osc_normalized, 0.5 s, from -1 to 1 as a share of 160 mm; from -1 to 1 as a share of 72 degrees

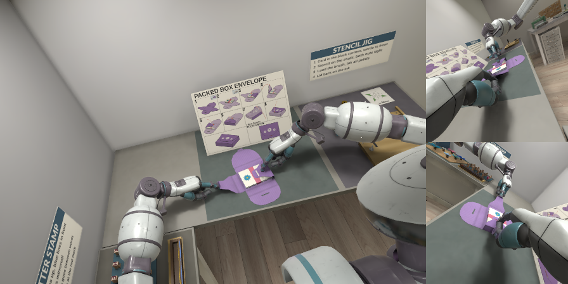R 700 20 25, -1 11 -99, 15 98 10, 0, tips 45 96 117, 40 137 149, 7 50 80. L 682 376 2, 2 -31 -95, -26 91 -31, 0, tips 44 -96 117, 40 -136 150, 8 -50 81. Base. Camera -7 311 991, 70 -4 -71, -26 -95 -20

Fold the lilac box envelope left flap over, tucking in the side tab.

[0.000, 0.000, 0.000, 0.000, 0.000, 0.000, 1.00, 0.000, 0.000, 0.000, 0.001, -0.008, 0.002, 0.000, 0.000, 0.000, 0.012, -0.223, -0.070, -0.072, -0.002, 0.000, 1.00, 0.000, 0.000, 0.000, 0.000, 0.000, 0.000, 0.000, 0.000, 0.000, 0.000, 0.000, 0.000]
